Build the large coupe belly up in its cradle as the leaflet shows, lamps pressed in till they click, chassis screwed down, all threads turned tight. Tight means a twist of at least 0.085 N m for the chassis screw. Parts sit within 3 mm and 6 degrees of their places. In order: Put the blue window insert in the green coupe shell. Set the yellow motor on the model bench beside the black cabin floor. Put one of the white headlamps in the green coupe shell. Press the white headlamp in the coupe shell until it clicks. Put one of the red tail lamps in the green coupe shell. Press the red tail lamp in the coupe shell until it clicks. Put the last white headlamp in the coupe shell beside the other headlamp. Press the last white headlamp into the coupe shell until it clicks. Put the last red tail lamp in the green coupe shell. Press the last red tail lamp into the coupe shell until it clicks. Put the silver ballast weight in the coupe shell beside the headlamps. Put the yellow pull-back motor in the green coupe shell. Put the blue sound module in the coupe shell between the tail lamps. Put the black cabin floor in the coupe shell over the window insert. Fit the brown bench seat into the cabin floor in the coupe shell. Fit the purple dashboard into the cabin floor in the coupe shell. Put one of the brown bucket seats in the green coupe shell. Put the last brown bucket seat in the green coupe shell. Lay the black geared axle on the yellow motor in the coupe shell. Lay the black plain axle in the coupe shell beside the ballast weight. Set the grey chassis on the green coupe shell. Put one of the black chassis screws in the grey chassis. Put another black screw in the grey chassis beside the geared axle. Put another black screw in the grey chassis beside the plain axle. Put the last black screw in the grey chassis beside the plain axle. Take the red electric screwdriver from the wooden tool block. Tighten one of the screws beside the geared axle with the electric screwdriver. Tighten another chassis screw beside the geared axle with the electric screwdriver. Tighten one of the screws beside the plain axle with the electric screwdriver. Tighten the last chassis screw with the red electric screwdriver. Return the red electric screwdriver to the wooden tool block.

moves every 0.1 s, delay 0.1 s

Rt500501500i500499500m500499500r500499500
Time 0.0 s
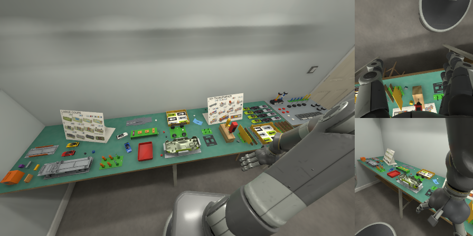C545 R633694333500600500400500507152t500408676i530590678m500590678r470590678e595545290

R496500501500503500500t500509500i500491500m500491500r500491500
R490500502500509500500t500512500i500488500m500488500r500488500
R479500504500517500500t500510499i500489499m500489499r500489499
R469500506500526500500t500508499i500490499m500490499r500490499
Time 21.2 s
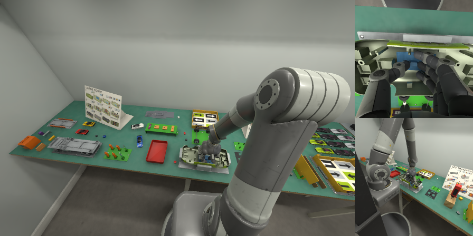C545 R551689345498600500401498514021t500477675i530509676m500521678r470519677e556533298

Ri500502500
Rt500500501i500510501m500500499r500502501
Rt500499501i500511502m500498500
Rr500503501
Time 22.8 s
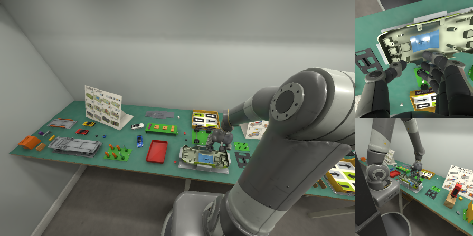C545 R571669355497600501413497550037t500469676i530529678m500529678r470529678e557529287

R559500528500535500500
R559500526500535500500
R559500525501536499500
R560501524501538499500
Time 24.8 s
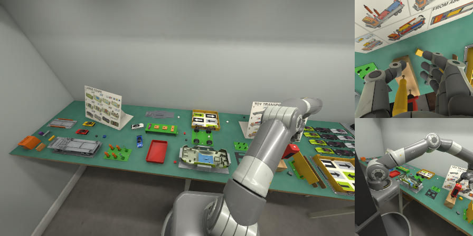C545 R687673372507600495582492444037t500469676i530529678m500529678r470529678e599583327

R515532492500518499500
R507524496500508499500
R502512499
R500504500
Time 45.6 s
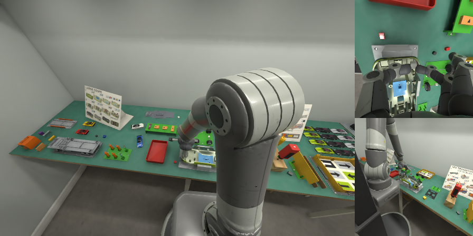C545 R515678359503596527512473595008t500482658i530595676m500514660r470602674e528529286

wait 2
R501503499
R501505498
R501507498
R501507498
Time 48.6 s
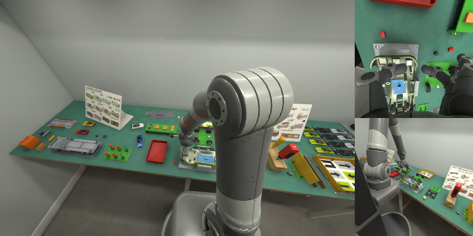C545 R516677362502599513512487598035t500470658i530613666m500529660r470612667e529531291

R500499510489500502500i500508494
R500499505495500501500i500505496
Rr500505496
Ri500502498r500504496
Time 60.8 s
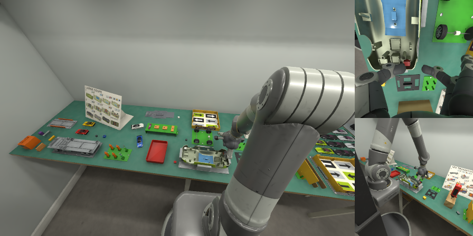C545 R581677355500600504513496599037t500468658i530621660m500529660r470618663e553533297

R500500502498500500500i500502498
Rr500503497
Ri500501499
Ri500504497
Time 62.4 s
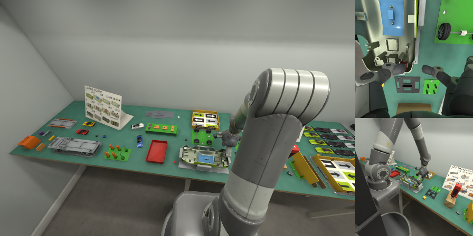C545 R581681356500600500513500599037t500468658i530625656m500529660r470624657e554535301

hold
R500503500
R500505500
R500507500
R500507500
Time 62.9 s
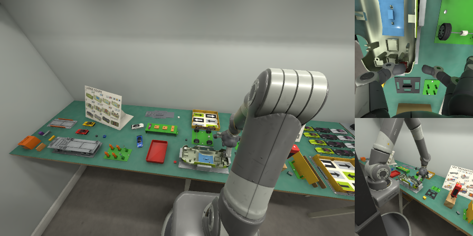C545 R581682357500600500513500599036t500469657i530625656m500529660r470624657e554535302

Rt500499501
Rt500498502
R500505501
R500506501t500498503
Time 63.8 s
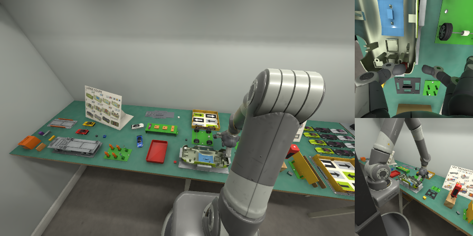C545 R581683357500600499513501599036t500469657i530625656m500529660r470624657e554536303

R500496500501499500500
R498493502t500504502m500494500
R492484508502498499500t500509499m500492500
R484478519501496498500t500507496i500497503m500492497r500498502
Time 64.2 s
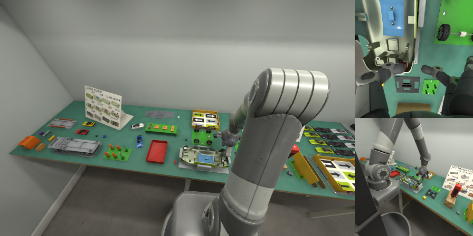C545 R580678358500600500511500599030t500471660i530625656m500524661r470624657e553534300

R474483532500494497500t500511493i500493506m500485492r500494505
R466491542500492497500t500502499i500500499m500496500r500501500
R461497548501490496500i500502498
R460500549501490496500t500500502
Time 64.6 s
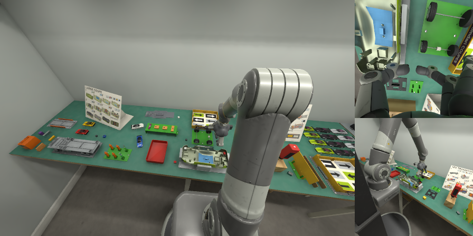C545 R566673375505600501499499600016t500477657i530623658m500517659r470623658e546536305

R459500548502490496500t500499501m500500501
R460500549502490496500t500506497i500496504m500490495r500496503
R460500549502490497500t500502500i500501500m500500501r500501500
R460501549502489497500t500502501i500501499m500503502
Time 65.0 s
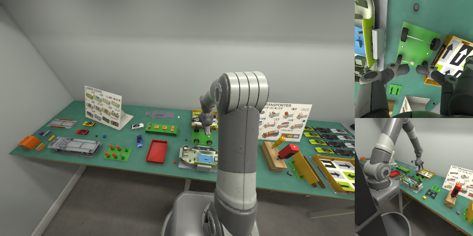C545 R548673397511599504484498599010t500479656i530623658m500512657r470622659e538544317

R460500549503489496500
R459500548503490497500
R459500548503490497500i500503497m500501500
R461501549504490497500
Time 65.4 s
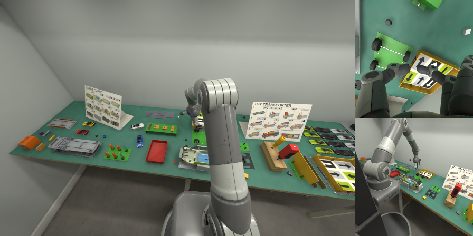C545 R530673419515599508468497595015t500479658i530622659m500518660r470624657e528556328

R461500549504490497500
R461501548504490497500
R462507546504490497500
R466515542503491497500
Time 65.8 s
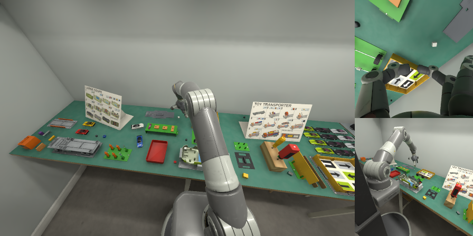C545 R512675440518597515454495589015t500479658i530622659m500518660r470624657e520573339

R474525533503493498500
R482531524503495499500
R491525513502497500500
R498516505
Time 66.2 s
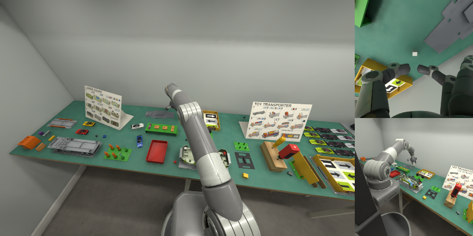C545 R504686451519596518447495585015t500479658i530622659m500518660r470625657e515593346

R501507502
hold
R500500500501499500500
hold
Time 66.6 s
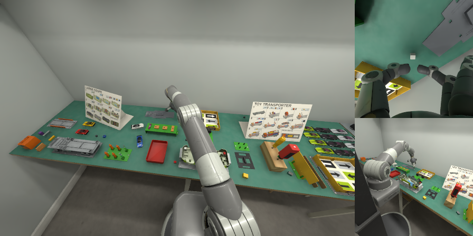C545 R504688452519596519447493584015t500479658i530622659m500518660r470625657e515593346

hold
hold
R501508501
R502515501
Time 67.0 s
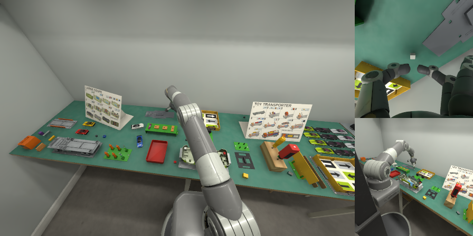C545 R504689452519596520447493584015t500479658i530622659m500518660r470625657e515594347

R502522501
R501524501
R500519500
R500510500500500501500
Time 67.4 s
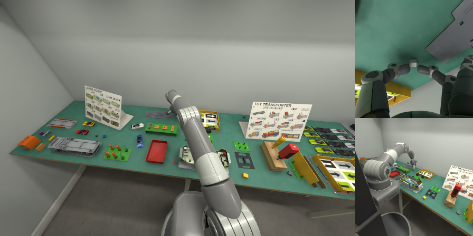C545 R504698452519596519447493584015t500479658i530622659m500518660r470625657e515599348

R500503500
R500501500500500500500
R500500500
Rt500505500i500502498m500496500
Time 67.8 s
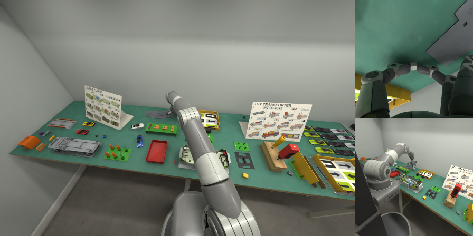C545 R504699452518596519447493584015t500479658i530622659m500518660r470625657e515600348

Rm500495500
Rt500505500m500495500
Rt500500499m500498499r500500501
Rt500502498i500500499m500495497r500495504
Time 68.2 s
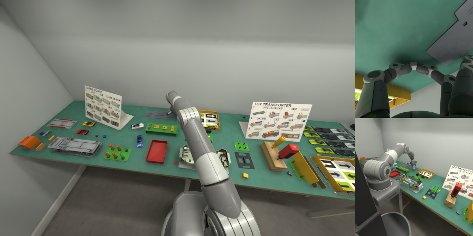C545 R504699452518596519447493584010t500482659i530621660m500516661r470625656e515600349

Ri500497502r500493506
Rt500504498i500496503m500494497r500493506
Ri500498501r500498502
Ri500501499
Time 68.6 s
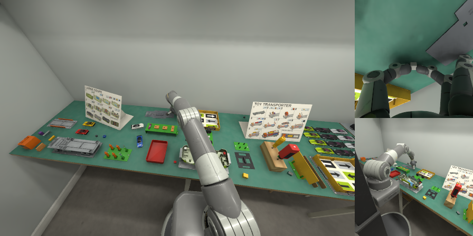C545 R504699452518596519447493584009t500482658i530613667m500515660r470615665e515600348

Ri500502499r500499500
hold
R500500500i500501499r500497502
R500495500t500504498i500498501m500494497r500492505
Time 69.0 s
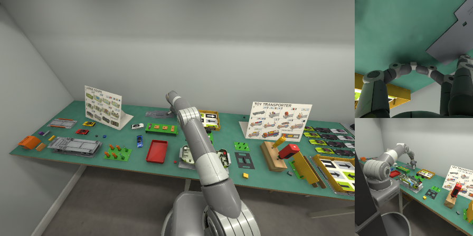C545 R504699452518596519447493584009t500482658i530614666m500514660r470613666e515600348

R500487500i500496503m500493497
R500474500i500493505r500492505
R500465499500501500500r500492505
R500459496500505500500i500498501r500493504
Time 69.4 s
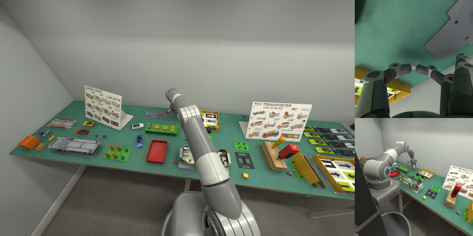C545 R504689452518596520447493585008t500482658i530607671m500514660r470603672e515594347

R501458490500510500500
R502462480500520500500t500505497i500500499
R502469470501530500500i500497502r500498501
R502481463502537500500i500494503r500497501
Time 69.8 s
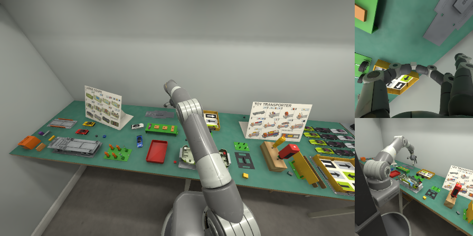C545 R505672444523596515474491596008t500483658i530606671m500514660r470599675e512580341

R503491459501541500500
R503497457501543500500
R503499458501543499500i500496502r500498501
R503500457501543498500i500495502
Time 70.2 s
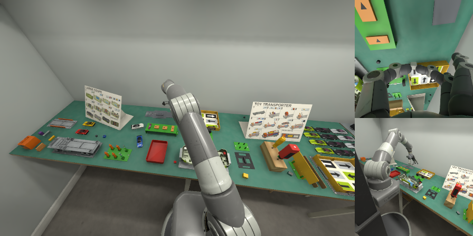C545 R506670425528596502536488592008t500483658i530600674m500514660r470596676e507571333

R504501458501544498500
R504501458501543498500
R504500458500543498500i500498501
R504500457500543498500
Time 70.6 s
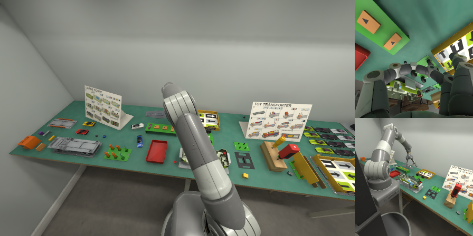C545 R508670406526596486585484550008t500483658i530596676m500514660r470594677e503564326

R504501458500543498500
R504500458499543497500
R505500457498543497500
R505501457498543498500
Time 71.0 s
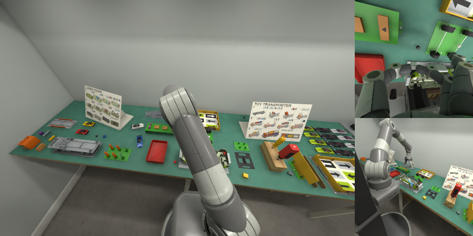C545 R509670389517595474598481495008t500483658i530594676m500514660r470594677e502559321

R505500457499543498500
R505500457498543498500e499484480
R505500457497543498500
R505500457497543498500
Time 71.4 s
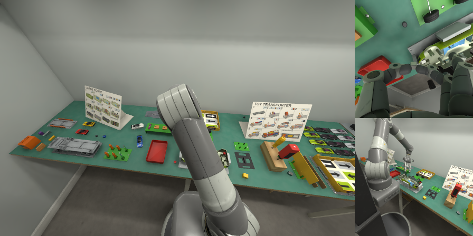C545 R511670368497594466568478430008t500483658i530594676m500514660r470594677e503549310

R505500457497543499500
R505502457497542499500
R505505458497540499500
R504511465497533500500
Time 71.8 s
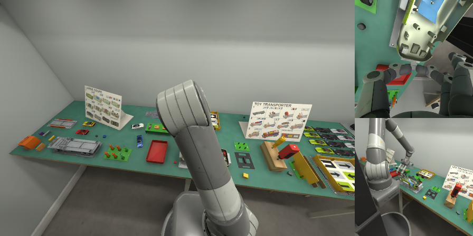C545 R513671349477593472511474404008t500483658i530594676m500514660r470594677e506541298

R503516474498524500500
R502516486499513499500
R501512494499505500500
R500507498
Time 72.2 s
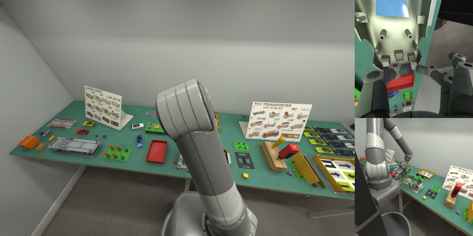C545 R513677342471593477488472405008t500483658i530594676m500514660r470594677e505540297

hold
hold
hold
hold
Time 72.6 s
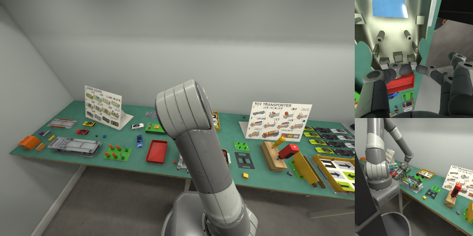C545 R513678341471593476488472405008t500483658i530594676m500514660r470594677e505541298

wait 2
R500504501500500499500
R500508501
R500508501
R501506500
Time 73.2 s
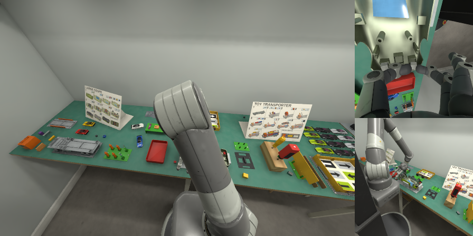C545 R513680342471593476488472405008t500483658i530594676m500514660r470594677e504543300

R500502500501500500500
R500500500
hold
hold
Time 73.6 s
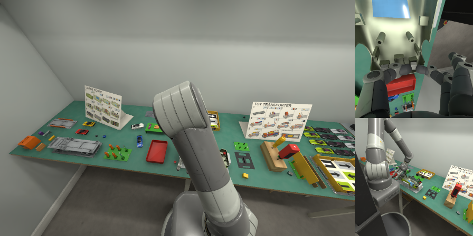C545 R513681342471593477488472405008t500483658i530594676m500514660r470594677e503543300

Rt500503498m500494497
Rt500501499m500498499
Rt500499500m500501500
Rt500498500m500502500
Rt500497500m500503500
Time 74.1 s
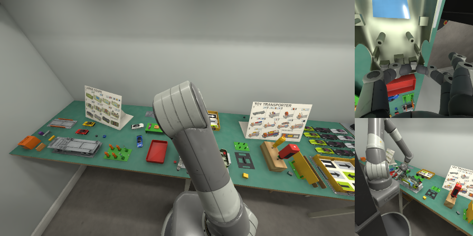C545 R513681342471593477488472405009t500482658i530594676m500515660r470594677e503543300

Rt500498500i500502499r500502499
Ri500509496r500509496
Ri500517491r500517491
Ri500515491r500515491
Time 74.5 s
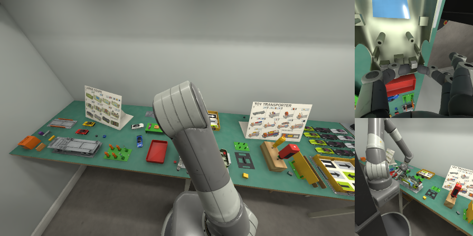C545 R513681342471593477488472405014t500480658i530600674m500517660r470600674e503543300

Ri500512492r500512492
hold
hold
R500496500
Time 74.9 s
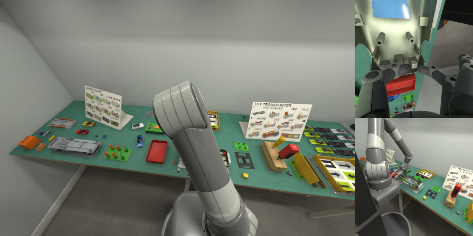C545 R513681342471593477488472405014t500480658i530615665m500517660r470615665e503543300

R500492499501499499500t500496500i500502499m500504500r500502499
R499491495504499495500t500488501i500505496m500512500r500505496
R498492490507499490500i500506495r500506495
R497494487510499487500i500506495r500506495e504481456
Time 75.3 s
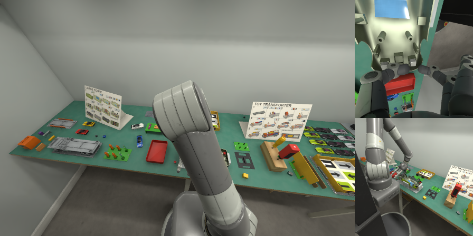C545 R513678340477595480488477403027t500474658i530618663m500524660r470618663e504538290

R498496486512499486500t500496500i500505496r500505496e512480456
R498498488511498487500t500498499e508486461
R498499491509498490500i500501499r500501499e495496467
R498500495506499493500e489501476
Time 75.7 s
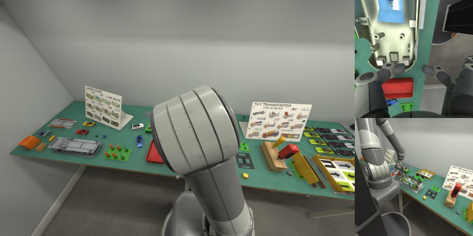C545 R513677335495600496487496401037t500468658i530624657m500529661r470624658e506532273

R499500498e492501489
Ri500502498r500502498e497501498
hold
hold
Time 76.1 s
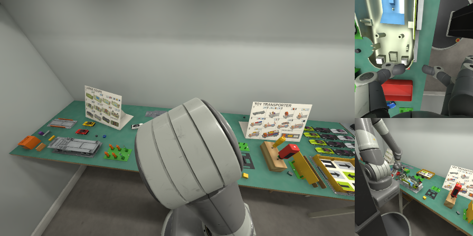C545 R513677334500600500488500401038t500468657i530623659m500529661r470623659e504533270

hold
R501504500r500503497
R501508500e488505504
R501509500e484507505
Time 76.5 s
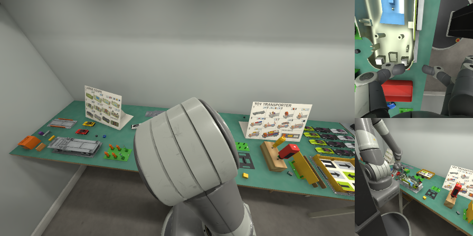C545 R513678335500600500487500401038t500468657i530623659m500529661r470623659e504533271

R500508500500501499500
R501505500
hold
hold
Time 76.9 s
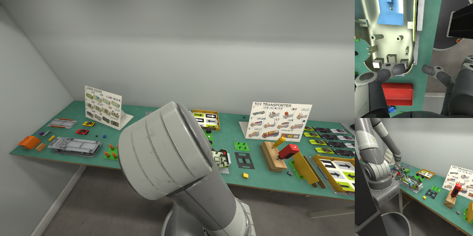C545 R513681334501600500487500401038t500468658i530623659m500529661r470622659e498536273

hold
R499501500
R500504500
R500505500
R500506499t500500501
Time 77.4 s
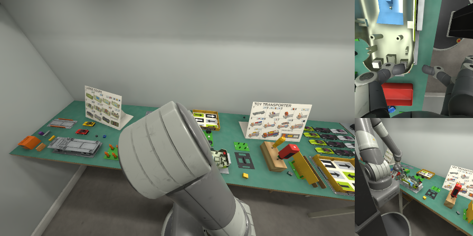C545 R513682335501600500487500401037t500469657i530623659m500529661r470622659e498536274

R500506499
Rt500499503
hold
Rt500498504
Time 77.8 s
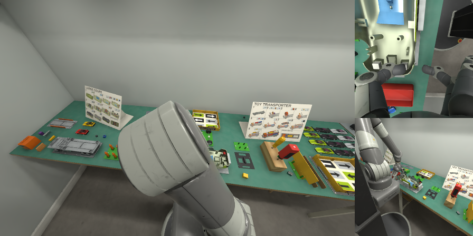C545 R513682335501600501486501401036t500470656i530623659m500529661r470622659e497536274

hold
Rt500497505
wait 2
R500497500499500500500t500496505
R498492499498499500500t500501503i500502498m500495499r500502498e498500493
R490485503497498501500t500511500m500488500e496501491
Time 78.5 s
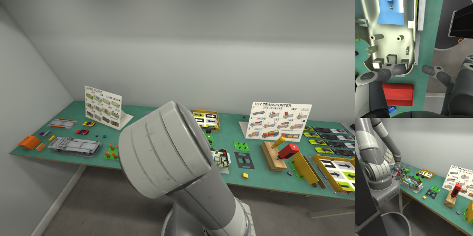C545 R513681335500600501487501401038t500468660i530623659m500529660r470622659e498536272

R480481508497498501500t500504497i500501499m500496498e495501492
R471491512496497500500t500509495i500499501m500490495r500499500e486507502
R467505514495496500500t500502499i500502498m500495500r500503497
R475520511496497500500i500503497m500497502
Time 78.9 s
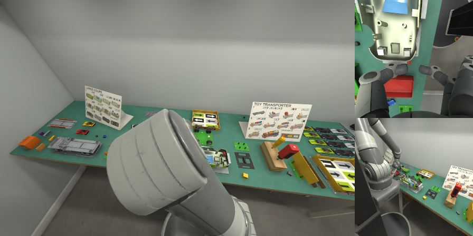C545 R503676339500600496491496400019t500476657i530621660m500519657r470619662e492540273

R487528505498498501500t500502501
R496524501t500504500m500500501
R499516501t500502499i500503497m500495498
R500508500t500507496i500499500m500487493r500501499
